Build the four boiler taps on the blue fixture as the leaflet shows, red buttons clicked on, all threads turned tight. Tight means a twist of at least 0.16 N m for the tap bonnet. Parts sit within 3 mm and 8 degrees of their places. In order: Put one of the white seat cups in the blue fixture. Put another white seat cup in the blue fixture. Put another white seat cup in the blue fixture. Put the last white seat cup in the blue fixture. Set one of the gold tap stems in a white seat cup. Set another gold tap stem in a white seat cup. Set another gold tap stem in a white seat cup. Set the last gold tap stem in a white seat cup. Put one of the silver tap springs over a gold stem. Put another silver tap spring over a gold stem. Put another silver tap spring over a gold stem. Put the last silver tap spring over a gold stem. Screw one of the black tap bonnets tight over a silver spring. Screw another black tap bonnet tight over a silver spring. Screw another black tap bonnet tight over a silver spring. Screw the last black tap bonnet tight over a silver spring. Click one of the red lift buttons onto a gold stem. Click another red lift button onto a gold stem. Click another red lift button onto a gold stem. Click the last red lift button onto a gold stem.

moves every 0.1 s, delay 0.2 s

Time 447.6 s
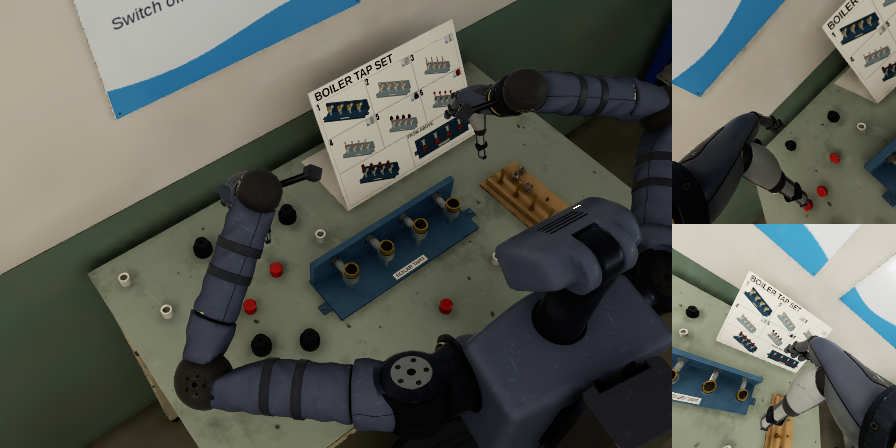C554 R566753485500600500457500590096t515488623i521606624m504606625r487607622l472604602e652731477 L464768447500600500543500410096t515512623i524395624m506394625r490460568l479461563e450764362

R539503481500491500500 L496490498500501500500t500487500i500512500m500512500
R548505477500489500500 L493495496500502501500t500487500i500512500m500512500
R553505474500487500500 L489500495500502501500t500486500i500513500m500512500
R555505472499487500500 L485506494500503500500t500487500i500512500m500512500
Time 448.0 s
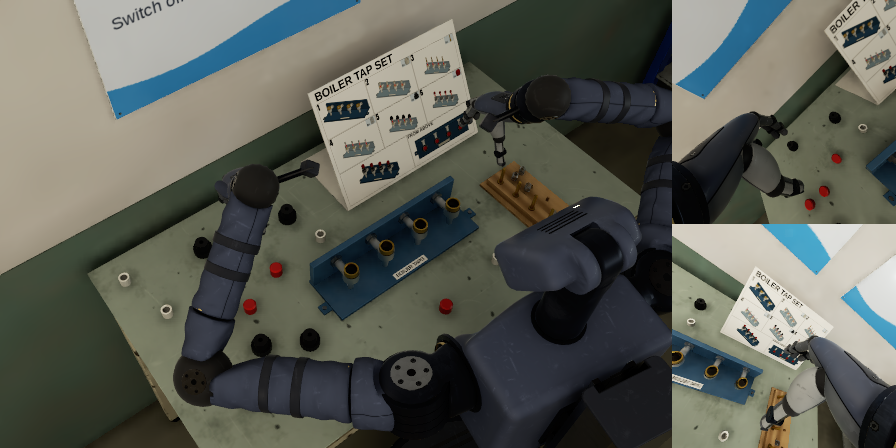C554 R576754480500600500450500587096t515488623i521606624m504606625r487607622l472604602e663733474 L463765447501600500542500409071t515497624i524412625m506408625r490460566l479461560e450763363

R555505472499487499500 L481512493500504500500t500489500i500505500m500512500
R555505472499487499500 L476519491500504500500t500498500i500504500m500505500
R555505472499487500500 L472526489500505500500t500498500m500505500
R556505472499486500500 L469531488500506500500i500502500m500502500l500500499
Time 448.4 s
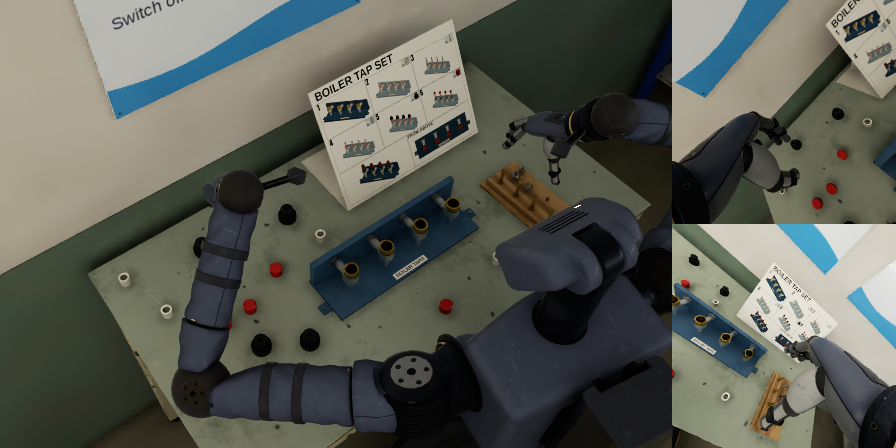C554 R599756469500600501435499576096t515488623i521606624m504606625r487607622l472604602e688742461 L457767445500600500538500408041t515481624i524426625m506423625r490460566l479461560e449763358

R556504472500486499500 L468532488500506500500t501489498i499506499m500506498r500499498l500500498
R552504474500487500500e531529429 L468532488501506500500t500497500i500502500m500502500r500499500l500500499e502501484
R547504476499489500500e519530438 L468532488501506500500t501489498i500505499m500505499r500499498l500500498e503498475
R537503482499491500500e507529462 L469533489501506500500t499504501i500497501m501498501r500500501l500500501
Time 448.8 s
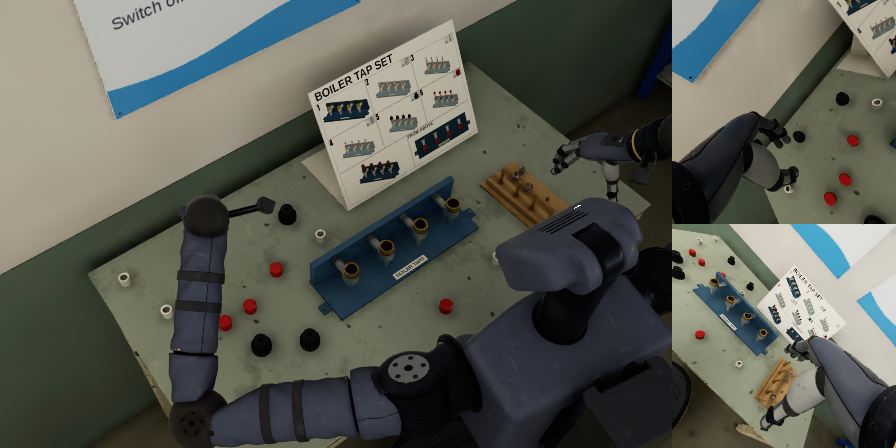C554 R622759457500600501421500562096t515488623i521606624m504606625r487607622l472604602e709752432 L444779440500600499531499405034t515478624i524429625m506428625r490460566l479461559e450765345

R525502488499494499500e499528491 L470531489500506500500
R515502494499496499500e495525509 L470531490500505500500
Re496512510 L470532490500505500500
R502499500 L472532490500505500500t500501500
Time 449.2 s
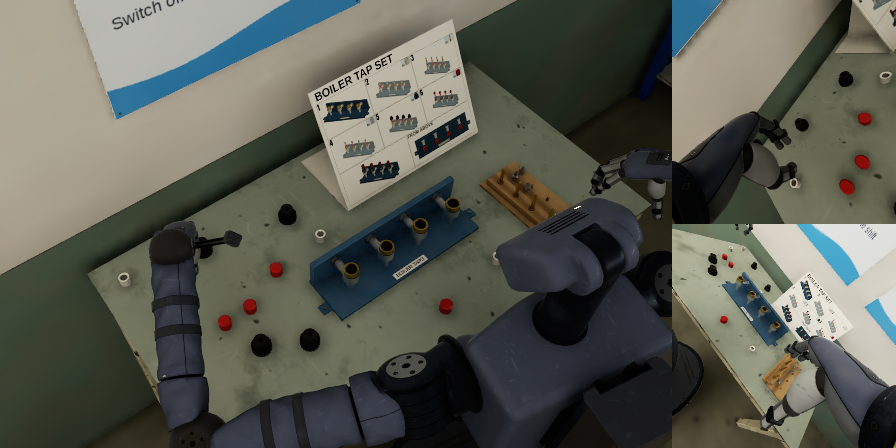C554 R638760448499600501414499551096t515488623i521606624m504606625r487607622l472604602e714765415 L431793435500600500522500402031t515475624i523430626m506429625r490460566l478461559e451765337

L475530490500505501500
L481527492500504501500
L486524495500503500500
L491520497
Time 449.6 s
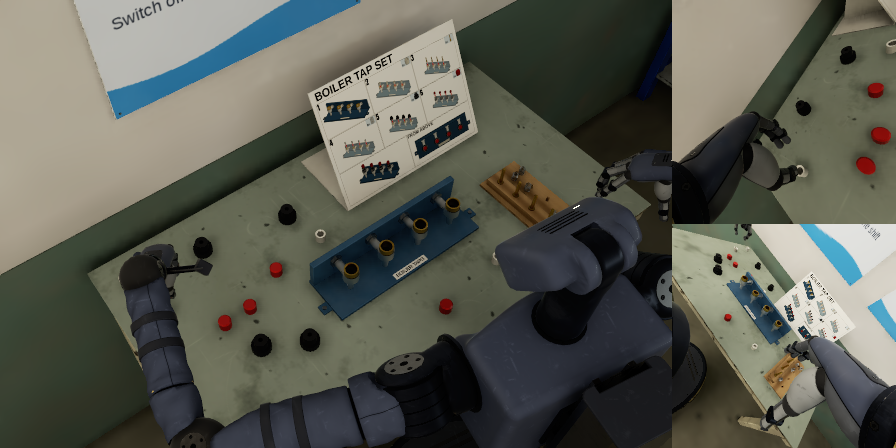C554 R640760448500600500413500549096t515488623i521606624m504606625r487607622l472604602e713769417 L419806431500600500514500401034t515478624i523428626m507428625r490460566l478461560e451767335

L495515499
R500500500 L498510499
hold
hold
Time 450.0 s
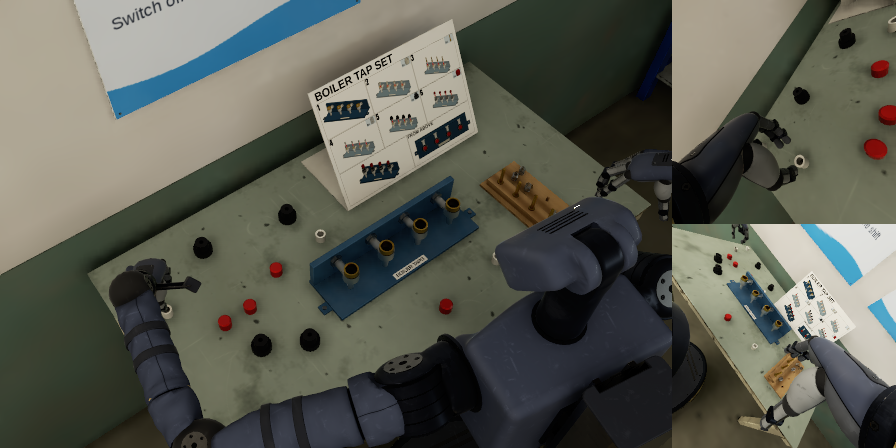C554 R640760448500600500413500549096t515488623i521606624m504606625r487607622l472604602e713769417 L414815430500600500511500401034t515478624i523428626m507428625r490460566l478461560e452770336

L501500500
hold
L500500500
hold
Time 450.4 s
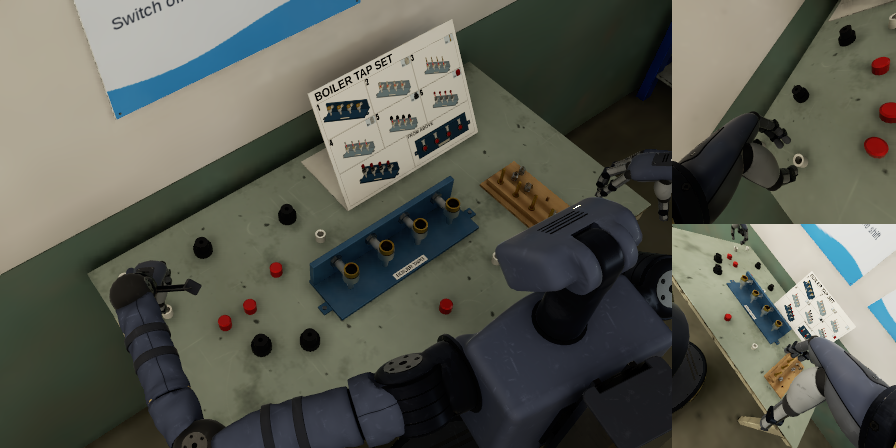C554 R640760448500600500413500549096t515488623i521606624m504606625r487607622l472604602e713769417 L414816430500600500512500401034t515478624i523428626m507428625r490460566l478461560e452770336

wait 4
L500500501
hold
hold
hold
L500507500
L499514500500501500500
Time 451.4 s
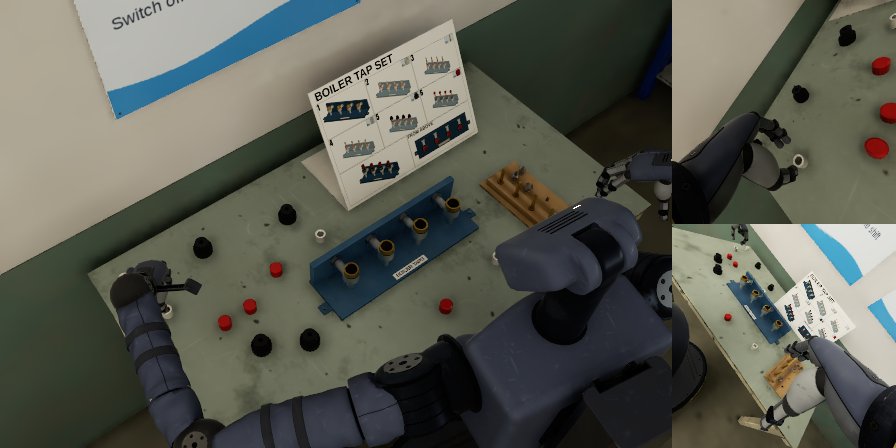C554 R640760448500600500413500549096t515488623i521606624m504606625r487607622l472604602e713769417 L414816430500600500512500401034t515478624i523428626m507428625r490460566l478461560e452770336

L498520500
L498520500
L499519500
L500515499
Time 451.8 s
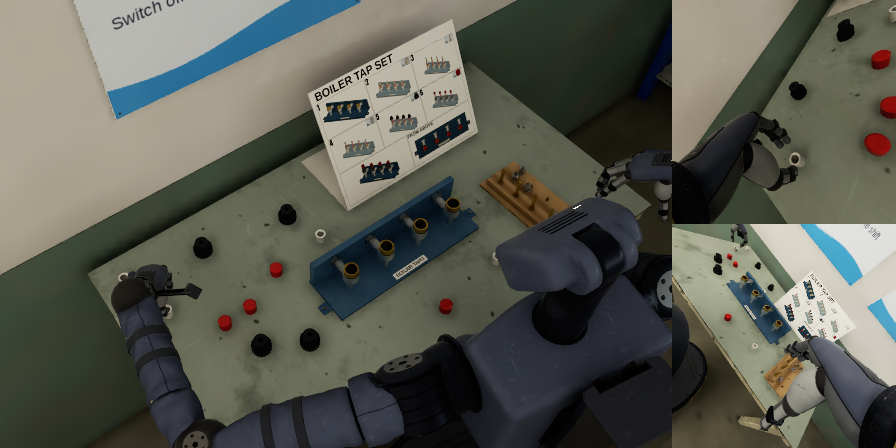C554 R640760448500600500413500549096t515488623i521606624m504606625r487607622l472604602e713769417 L414821430500600500511500401034t515478624i523428626m507428625r490460566l478461560e452772337

L500508499
hold
L500500500
hold
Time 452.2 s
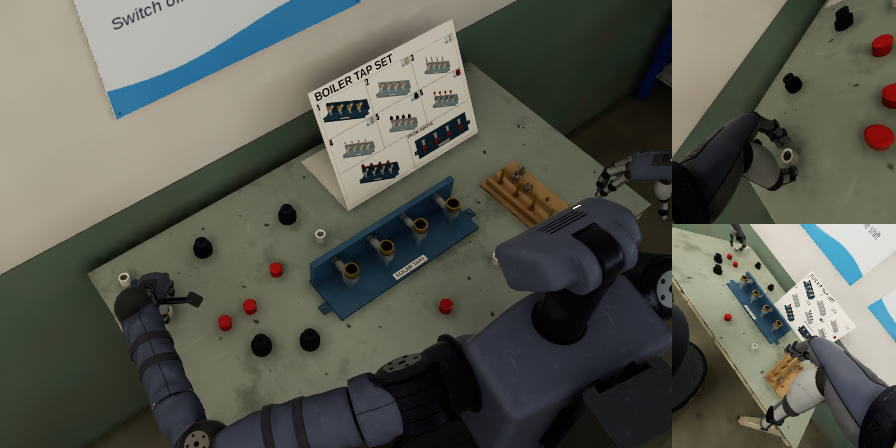C554 R640760448500600500413500549096t515488623i521606624m504606625r487607622l472604602e713769417 L414827430500600500511500401034t515478624i523428626m507428625r490460566l478461560e452774337

Lt500496500i500506500m500504500
Lt500495500m500505500
Lt500495500i500507499
Lt500496500i500507499m500505500
Lt500496500m500505500
Lt500496500i500504500m500505500
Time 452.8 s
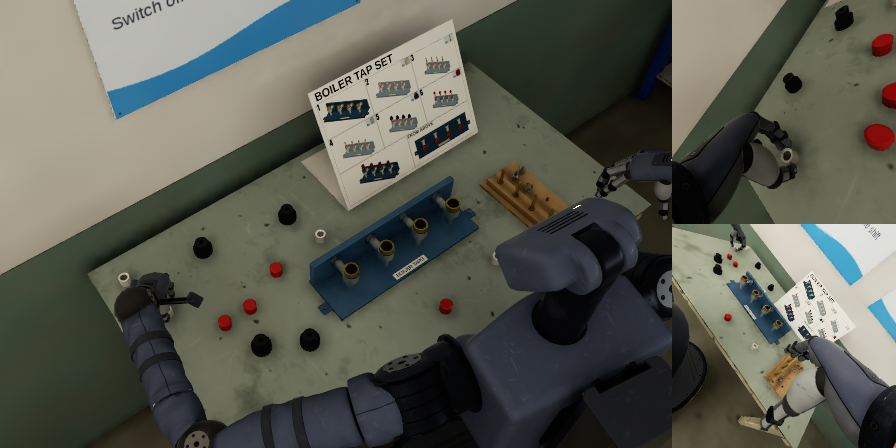C554 R640760448500600500413500549096t515488623i521606624m504606625r487607622l472604602e713769417 L414827430500600500511500401024t515473624i523435625m507433625r490460566l478461560e452774337

Lt500496500i500504500m500505500
Lt500501500i500504500m499500500
Lt500498499i501500500m499502499
Lt501492498i500501499m499504498r500500499l501500499
